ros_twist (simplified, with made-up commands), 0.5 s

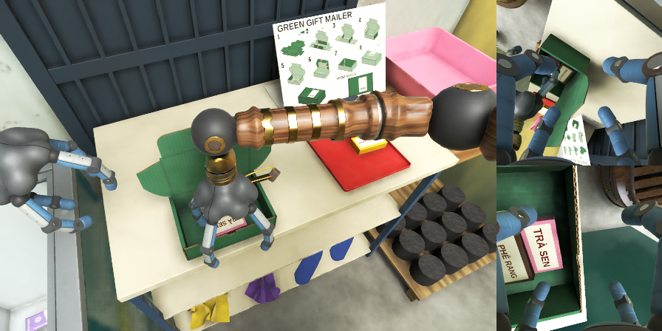R 644 24 890, -20 4 -98, -52 84 14, 146, tips 0 -83 179, 83 0 179, 0 83 179, -83 0 178. L 794 256 1047, -13 -45 -88, 36 81 -47, 90, tips 0 55 179, 55 0 179, 0 -55 179, -55 0 179. Base. Camera 362 152 1530, 53 -32 -78, -53 -85 0

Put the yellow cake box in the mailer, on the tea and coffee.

right_twist: {linear: {x: -0.006, y: -0.025, z: 0.100}, angular: {x: 0.00, y: 0.00, z: 0.00}}
right_gripper: {position: 0.165}
right_thumb: {thumb_x: 0.000, thumb_y: -0.020, thumb_z: 0.000}
right_index: {index_x: 0.021, index_y: 0.000, index_z: -0.001}
right_middle: {middle_x: 0.000, middle_y: 0.021, middle_z: -0.001}
right_ring: {ring_x: -0.020, ring_y: 0.000, ring_z: 0.000}
left_twist: {linear: {x: 0.000, y: 0.000, z: 0.000}, angular: {x: 0.00, y: 0.00, z: 0.00}}
left_gripper: {position: 0.090}
left_thumb: {thumb_x: 0.000, thumb_y: 0.000, thumb_z: 0.000}
left_index: {index_x: 0.000, index_y: 0.000, index_z: 0.000}
left_middle: {middle_x: 0.000, middle_y: 0.000, middle_z: 0.000}
left_ring: {ring_x: 0.000, ring_y: 0.000, ring_z: 0.000}
cmd_vel: {linear: {x: 0.000, y: 0.000}, angular: {z: 0.000}}
